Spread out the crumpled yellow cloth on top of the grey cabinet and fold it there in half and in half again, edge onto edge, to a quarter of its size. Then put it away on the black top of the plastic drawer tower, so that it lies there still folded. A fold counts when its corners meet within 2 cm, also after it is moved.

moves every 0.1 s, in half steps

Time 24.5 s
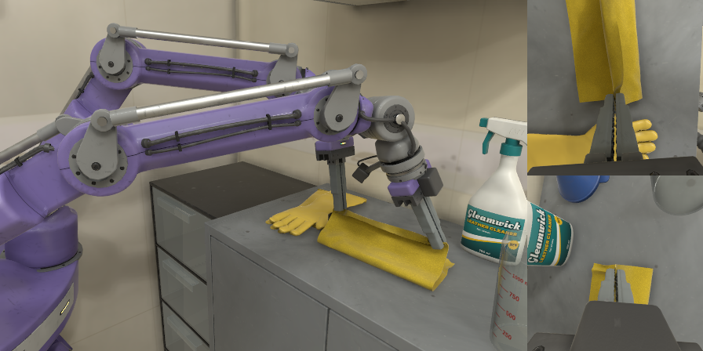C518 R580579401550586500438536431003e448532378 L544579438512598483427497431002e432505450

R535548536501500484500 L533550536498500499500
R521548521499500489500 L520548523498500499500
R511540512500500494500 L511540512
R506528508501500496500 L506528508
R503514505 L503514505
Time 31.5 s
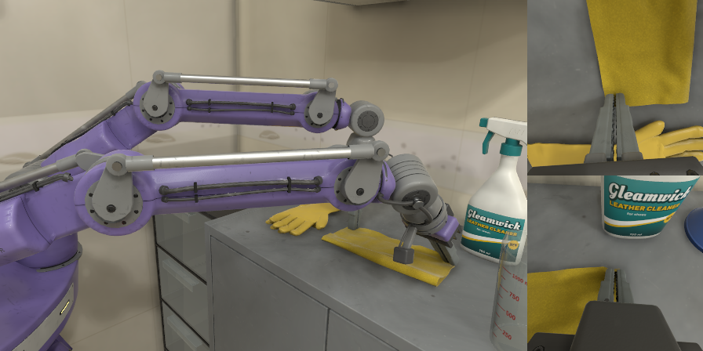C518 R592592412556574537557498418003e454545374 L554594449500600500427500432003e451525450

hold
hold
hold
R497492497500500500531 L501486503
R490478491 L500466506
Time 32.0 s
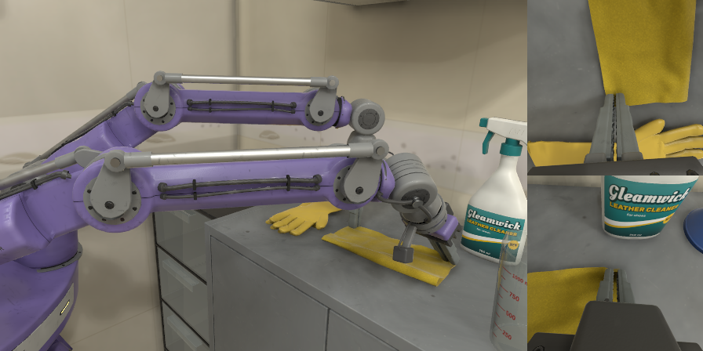C518 R592591411557574537557498418013e454543374 L555592449500600500427500432003e451525450

R481466481499498502500 L494448519
R473462473500496506500 L487440536
R474474471499492510500 L482450557
R475490473499490510500 L482466570
R478496476499490510500 L485476569
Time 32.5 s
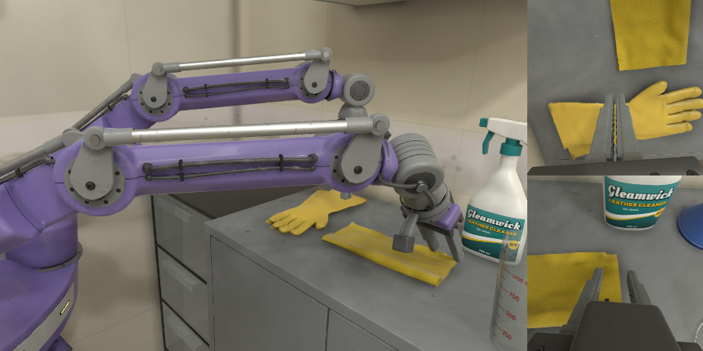C518 R585585404549577540561501421034e451536370 L551579463500600500427500432003e448521455

R481496481499490508500 L484480556
R486498485498492506500 L487484540
R491500489498496506500 L493490529
R495500494 L497496516
hold
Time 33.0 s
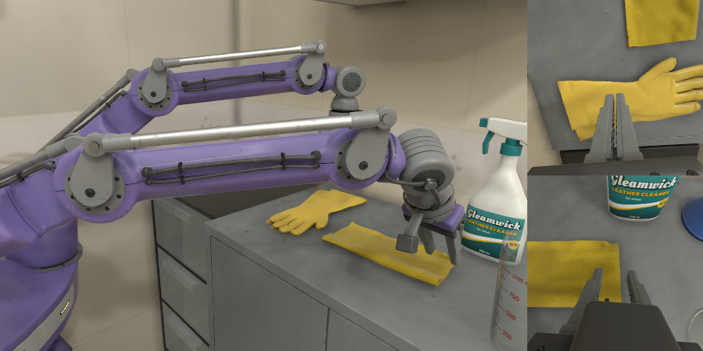C518 R582584401543580541565504424034e452538369 L549576471500600500427500432003e446519459

hold
hold
R505512506501498498500
R508524509503496499500
R510532509503496499500
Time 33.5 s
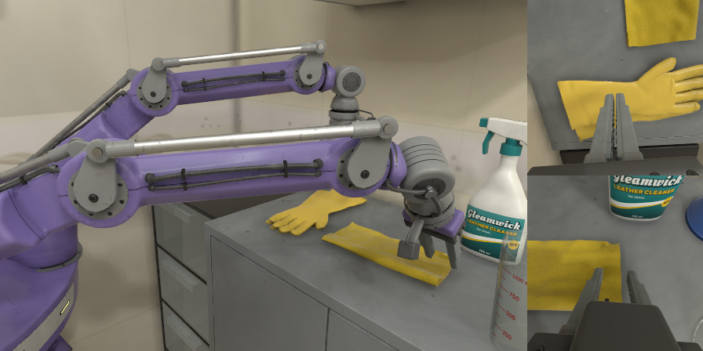C518 R583587403543579543566504425034e452539369 L549576471500600500427500432003e446519458

R510534507
R506530506501498498500
R503522505
hold
R500504500
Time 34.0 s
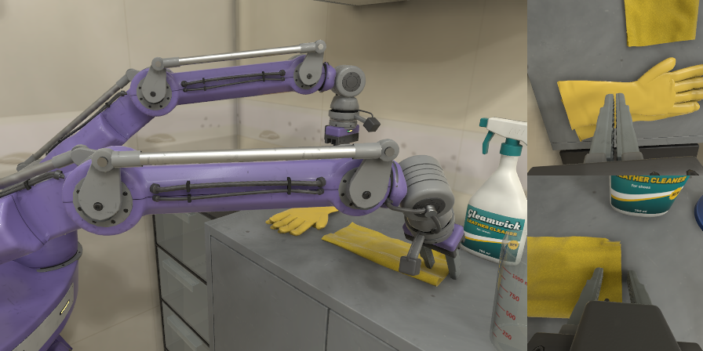C518 R584593404544579544567504426034e454542369 L548576471500600500427500432003e446519458

hold
hold
R500504500499500502466
hold
hold
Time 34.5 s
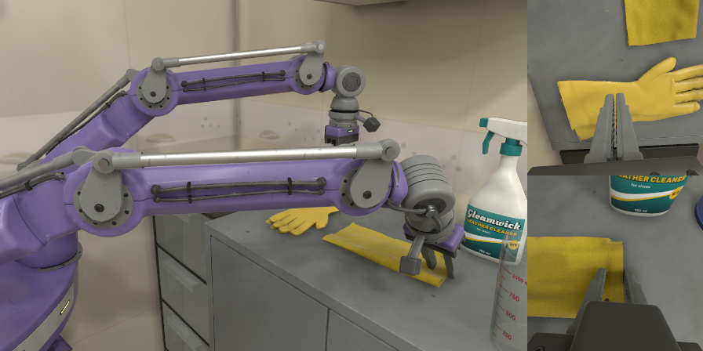C518 R584593404543579544567504426026e454542369 L549576471500600500427500432003e446519458

hold
hold
R504508501
hold
R504508501
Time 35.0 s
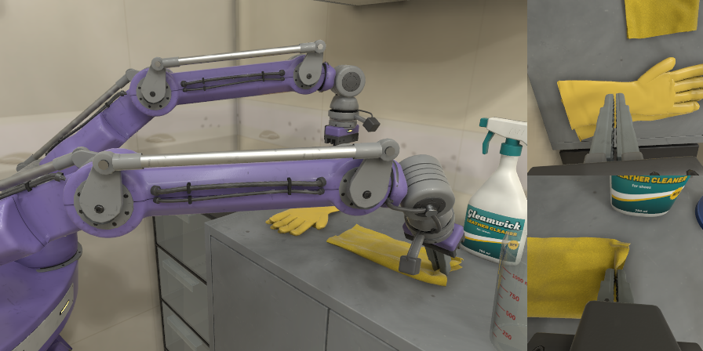C518 R584593404543579544567504426003e454543369 L548576471500600500427500432003e446519458

hold
R504510501
hold
hold
hold
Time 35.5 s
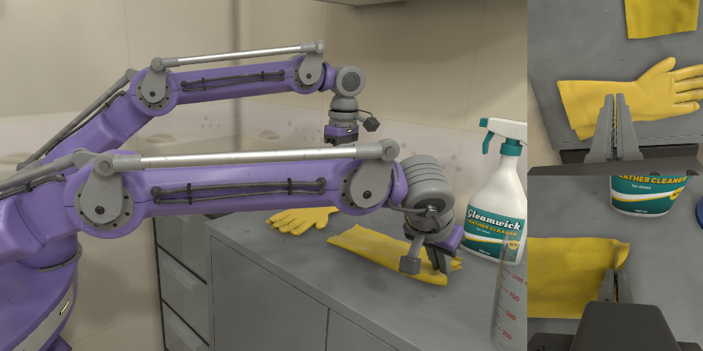C518 R584593404543579544567504426003e454543369 L548576471500600500427500432003e446519458

hold
R498488506497500497500
R494474513495500496500
R485462520492500493500
R480456525492500493500
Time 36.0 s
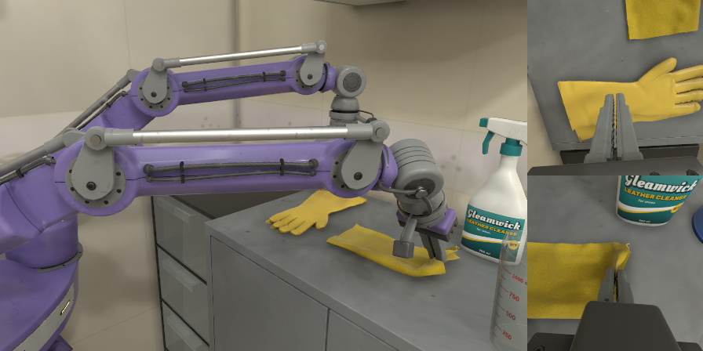C518 R582587407546579540567498426003e451536370 L549576471500600500427500432003e446519458

R479462521492500493500
R485476514494500494500 L500500500
R493490510
hold
R500500500
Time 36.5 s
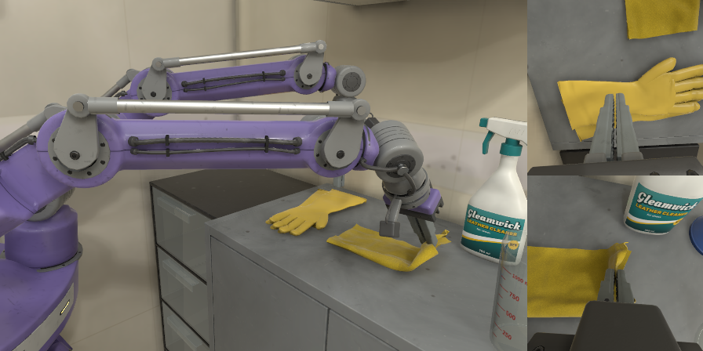C518 R579582410549579538567494426003e446528372 L549576471500600500427500432003e446519458

hold
R498498499
R489492509495498496500
R478486522490498493500
R465480537485500487500
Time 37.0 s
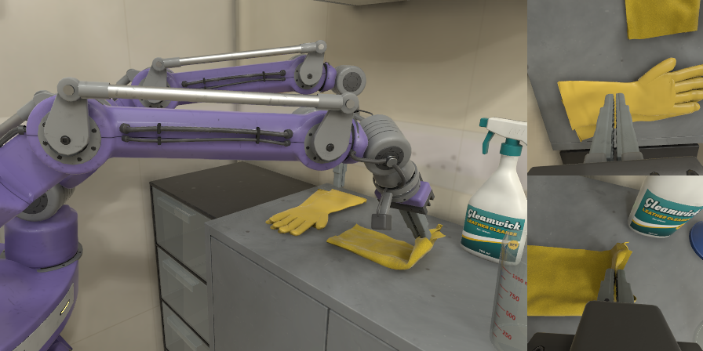C518 R576580413552579534567488427003e443523373 L549576471500600500427500432003e446519458

R453478550482500484500
R446482557479498481500
R446490558475498480500
R445500560475498480500
R445510560478498478500
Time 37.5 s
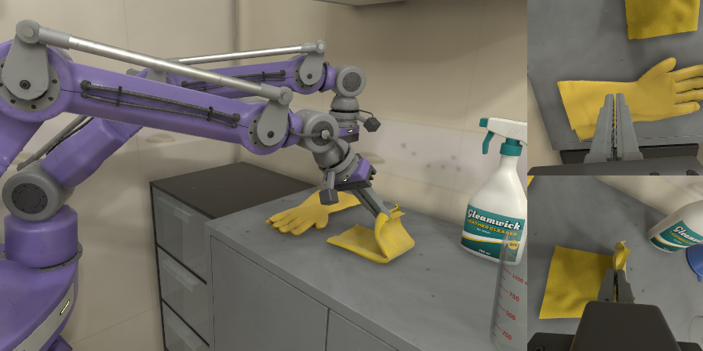C518 R562577429566573519564461434003e428508379 L549576471500600500427500432003e446519458

R449522555479498481500
R453534548482500484500
R466540535485500487500
R478542524490500493500
R487536515493500496500
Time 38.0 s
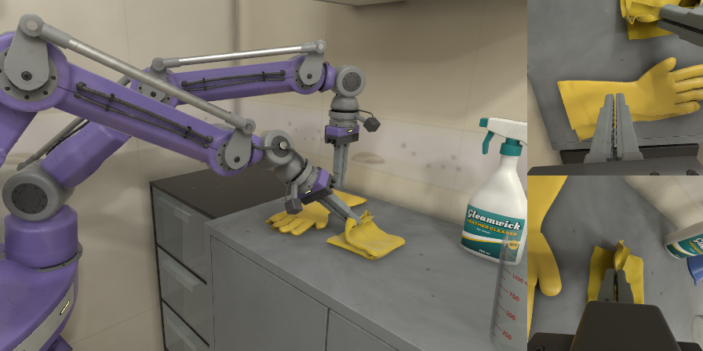C518 R552587439574566510558444440003e423506384 L549576471500600500427500432003e446519458

R491526508
R495514503498500499500
hold
hold
hold
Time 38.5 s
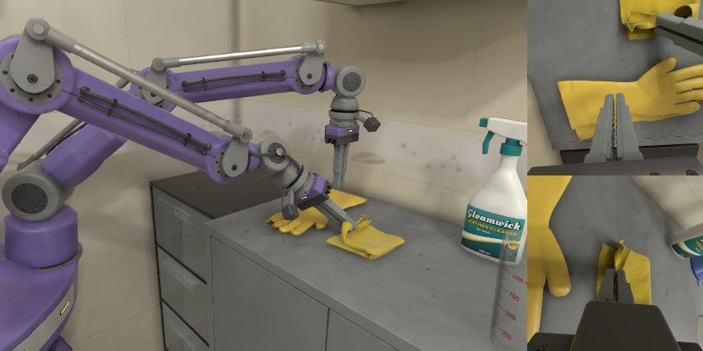C518 R551589440575566510558443441003e424507386 L549576471500600500427500432003e446519458

R500500500500500500511
hold
hold
hold
hold
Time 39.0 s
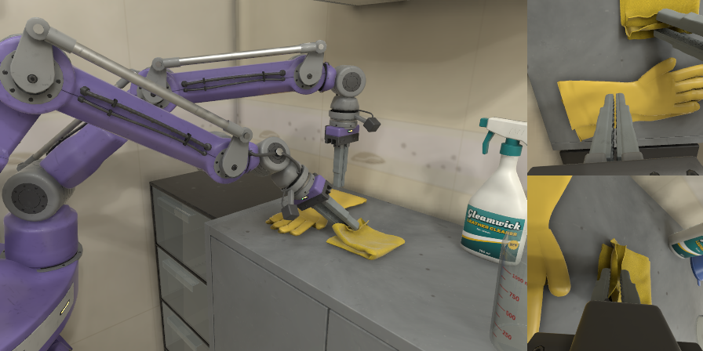C518 R551589440575566510558443441014e424507386 L549576471500600500427500432003e446519458

hold
R487500515
R475496526
R469466519 L500500500
R468436502501502503500 L501500496
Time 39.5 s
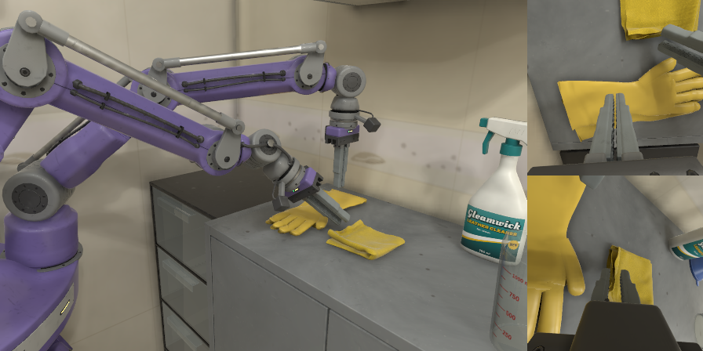C518 R546584443575566510558443441014e421504386 L549576471500600500427500432003e446519458

R463428470504506514500 L504500487498500499500
R459436443507512523500 L507502477497500497500
R456446427508514528500 L511502472497500497500
R451452422509516530500 L512502470497500497500
R453456418509516530500 L513504466497500497500
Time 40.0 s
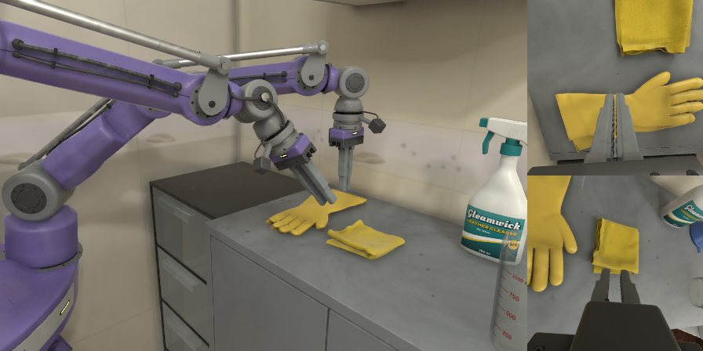C518 R534569426558581507561462430014e409495376 L551577464502600497427500432003e447520457

R453460416509516530500 L514504462497500497500
R454466414510516528500 L517504459495500496500
R454472412510516528500 L518506457495500496500
R456476413508514528500 L518506455497500497500
R461478418507514525500 L518504457497500497500
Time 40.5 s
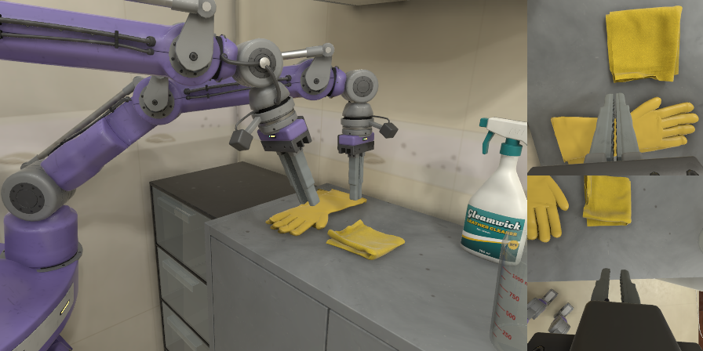C518 R521560403536593508557484420014e401491368 L556578453505600494427500432003e449522454

R466482428505512523500 L514504462
R472486443505510518500 L512504470499500497500
R480490458504508514500 L509502480499500497500
R486492470501504509500 L507502485
R494496486501502504500
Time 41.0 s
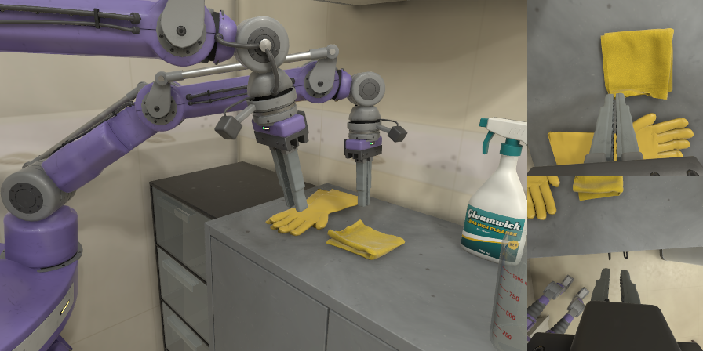C518 R515557391524597509553495415014e398490365 L558579446507600493427500432003e451525451

L501500498
hold
hold
L499518502503500503500
L499538502506500506500
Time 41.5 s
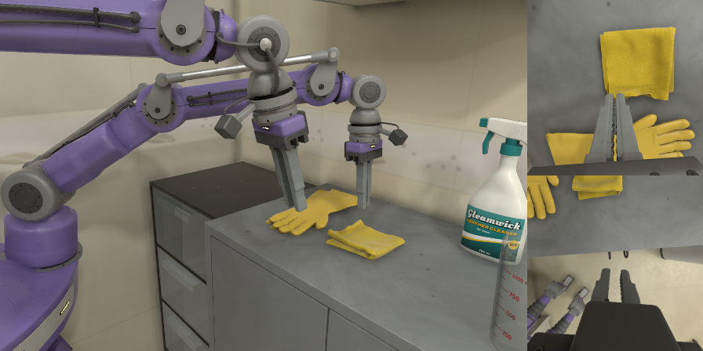C518 R515557390524597509553495415014e399490365 L558581447505600494427500432003e451526451

L499548504508500507500
R500500500 L498546506508500507500
L496540505505500506500
L496532505
L496526507
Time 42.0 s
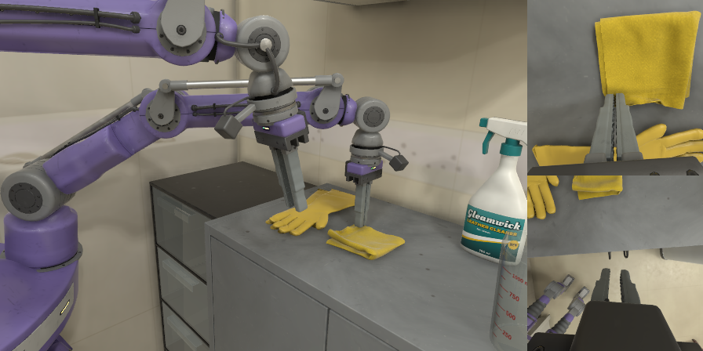C518 R515557390524597509553495415014e398490365 L557592448501600499427500432003e453529450

L496518505
L497510503
hold
hold
hold
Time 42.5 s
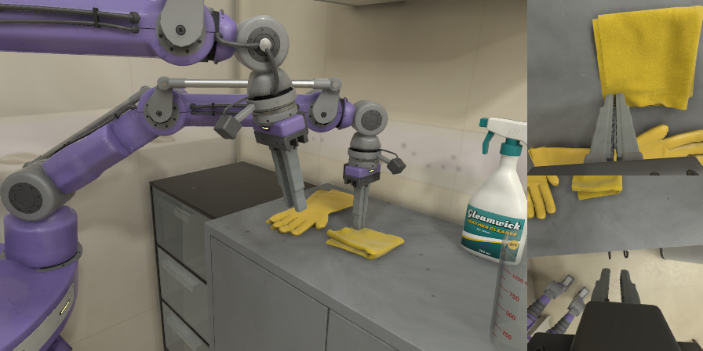C518 R515557390524597509553495415014e398490365 L557593448501600498427500432003e452527451

L500488500
L495468496
R500500500 L477460480
L457462463
L447476454
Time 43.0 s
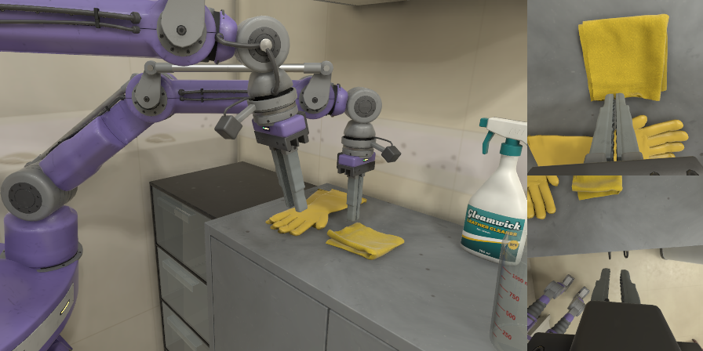C518 R515557390524597509553495415014e398490365 L552586444501600498427500432003e447521449

L447492454
L456510461
L463522470
L477530480
L489534488
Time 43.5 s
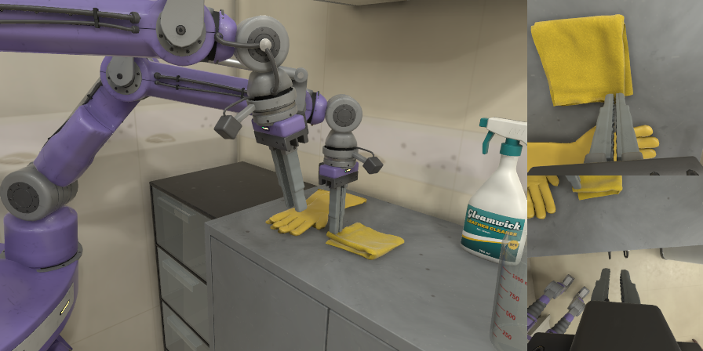C518 R515557390524597509553495415014e398490365 L541590435501600499427500432003e438510446

L495530494
L499522497
hold
L500504500
L500506500
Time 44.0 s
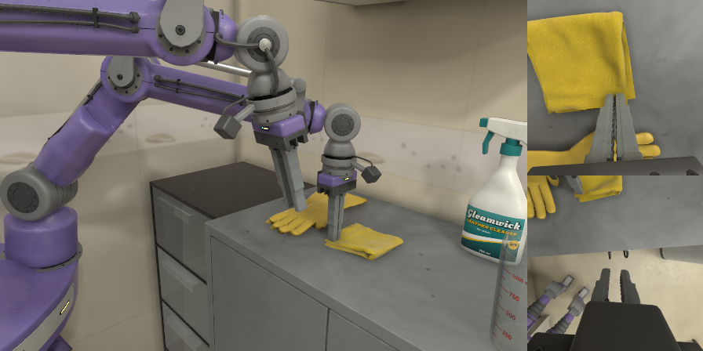C518 R515557390524597509553495415014e398490365 L540593434501600499427500432003e438510446

hold
L500502500500500500536
L500488500
L504470501
L525456506494498498500
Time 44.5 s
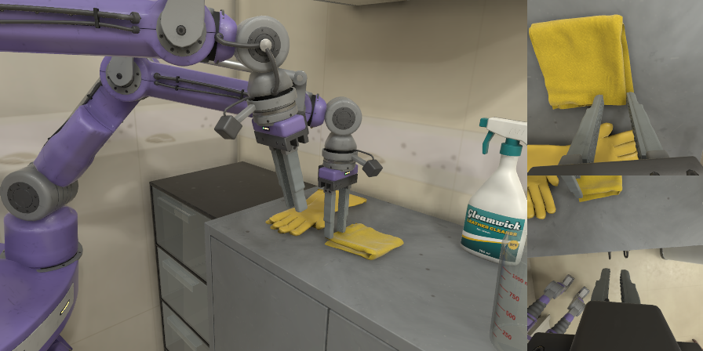C518 R515557390524597509553495415014e398490365 L541589434501600498427500432038e438510446

L549454511489498494500
L570472516484498491500
L583490518482496490500
L577500516484496491500
L563502514486498491500
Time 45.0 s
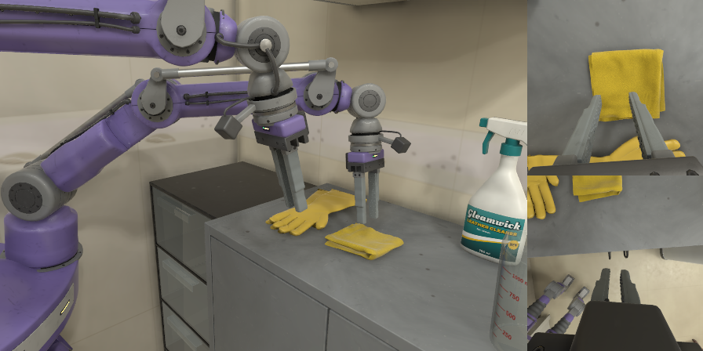C518 R515557390524597509553495415014e398490365 L560584438509598484429495430039e450524450

L545500510489498494500
L532500506493498496500
L516500503
hold
hold
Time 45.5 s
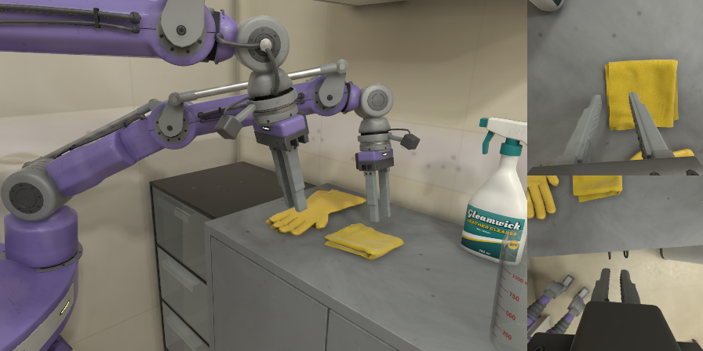C518 R515557390524597509553495415014e398490365 L566584440511597480429494430039e456535452

L500514500498502499500
L500528500
L499536502498502499500
L499536502499502497500
L499530502
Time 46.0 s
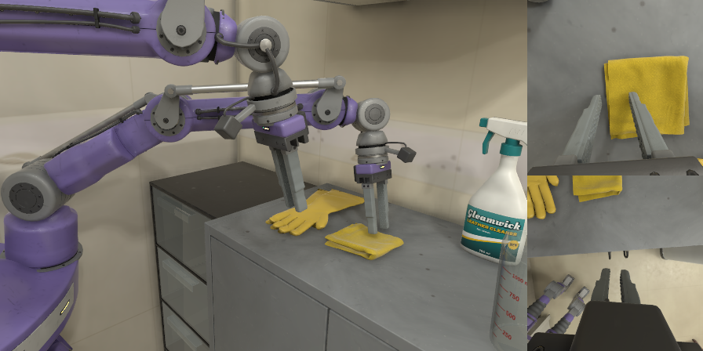C518 R515557390524597509553495415014e398490365 L566592440512597478428494431039e454531452

L500522500
L500512500
hold
L500504500
hold
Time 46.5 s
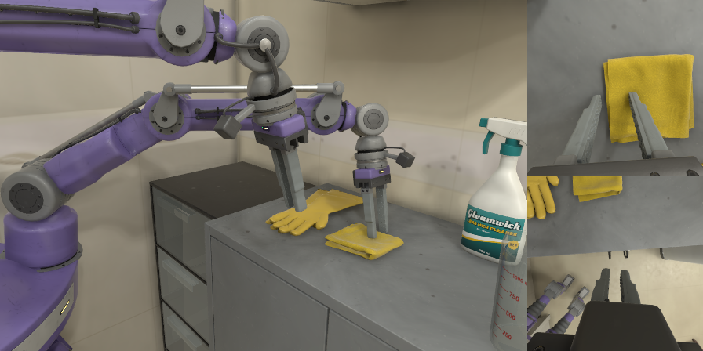C518 R515557390524597509553495415014e398490365 L566593440512597478428494431039e454530452

L500504500499500502462
hold
hold
L502506501500500500500
hold
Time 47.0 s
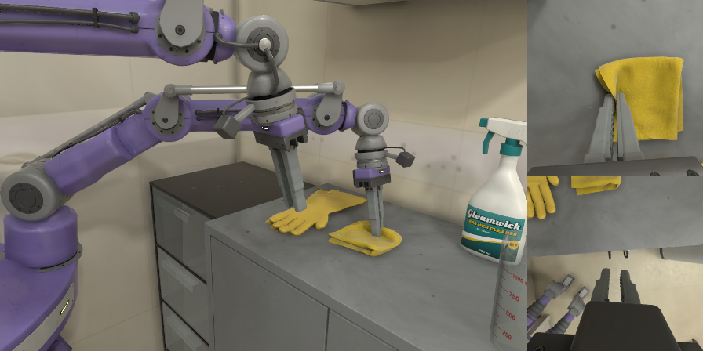C518 R515557390524597509553495415014e398490365 L565593440512597478428493431004e454531452

L503508499
L503510499
hold
hold
hold
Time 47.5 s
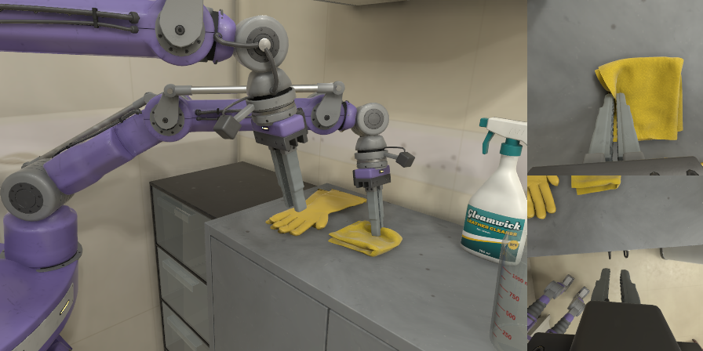C518 R515557390524597509553495415014e398490365 L565593440512597478428493431004e454531452

hold
L497490497498500499500
L492478493496500501500
L486466491493500502500
L484458491491502501500
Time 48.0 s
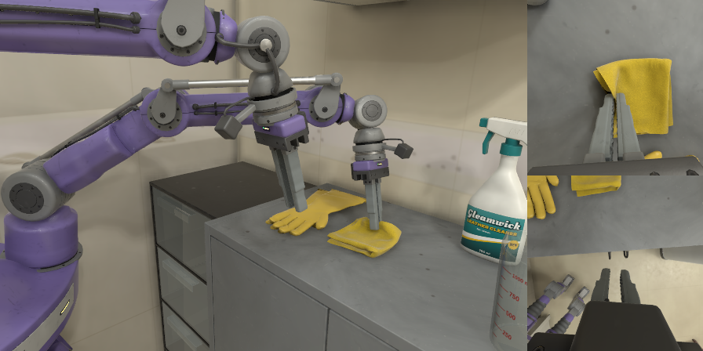C518 R515557390524597509553495415014e398490365 L563588438511596474428490432004e453528452

L485464493
L491474495496500501500
L497488497
hold
L500500500
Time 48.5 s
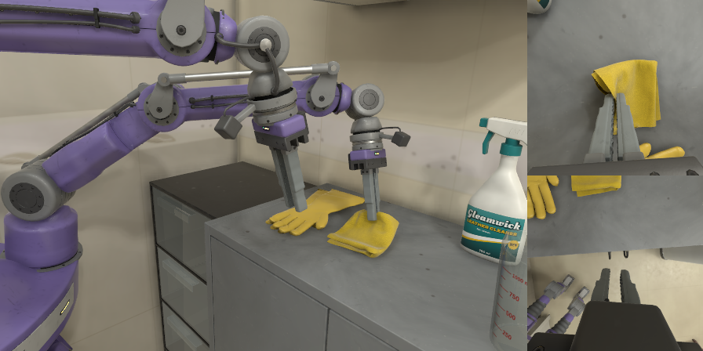C518 R515557390524597509553495415014e398490365 L562583437511595472428488432004e451526453

hold
L498496499
L492482498497500501500
L487462494494500500500
L478440489489502501500
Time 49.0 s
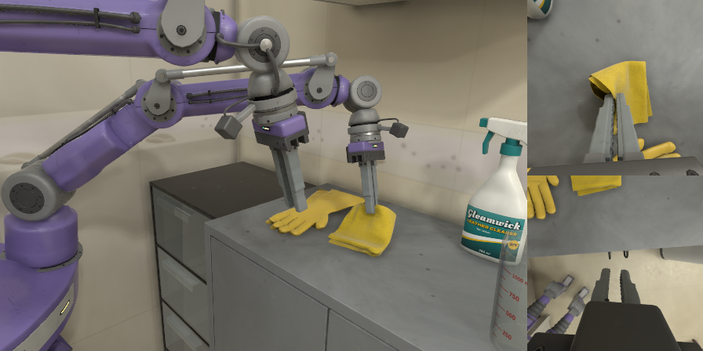C518 R515557390524597509553495415014e398490365 L560579437510595470428486432004e450524453

L473426485487502502500
L473428485487502502500
L477440486489500503500
L484454491493500502500
L489470494496500501500
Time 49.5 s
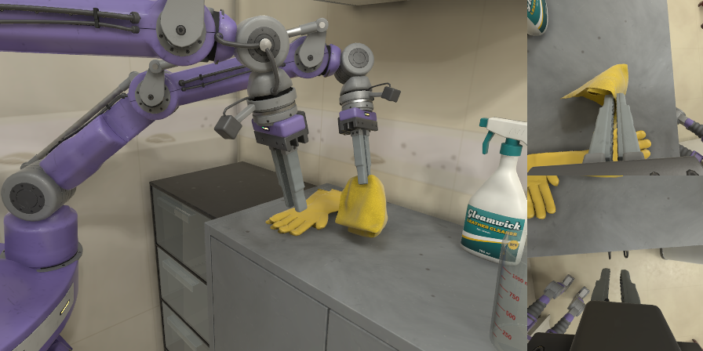C518 R515557390524597509553495415014e398490365 L554561433508591460427478435004e447520454

L495486496
L498496499
hold
L500500500
hold
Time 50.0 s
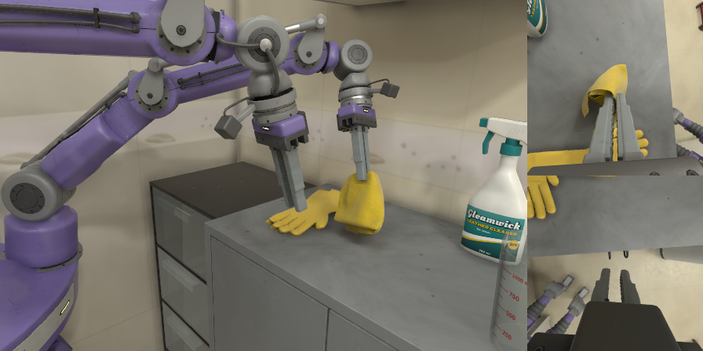C518 R515557390524597509553495415014e398490365 L553560433509591460427478435004e447519454

hold
hold
hold
hold
hold
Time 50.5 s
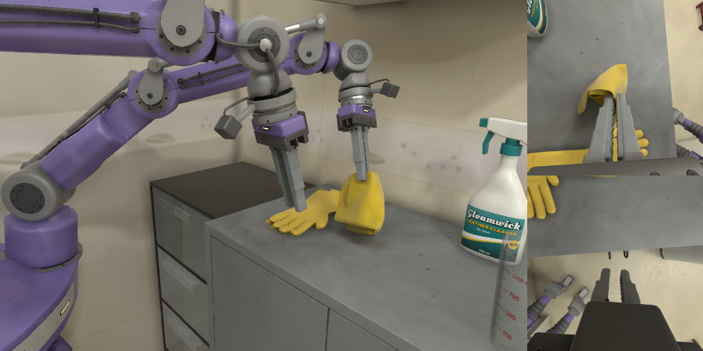C518 R515557390524597509553495415014e398490365 L553560433509591460427478435004e447519454

hold
hold
hold
hold
hold
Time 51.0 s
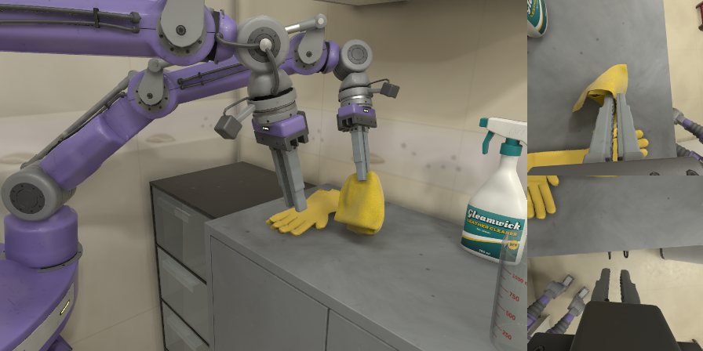C518 R515557390524597509553495415014e398490365 L553560433509591460427478435004e447519454

hold
hold
hold
hold
hold
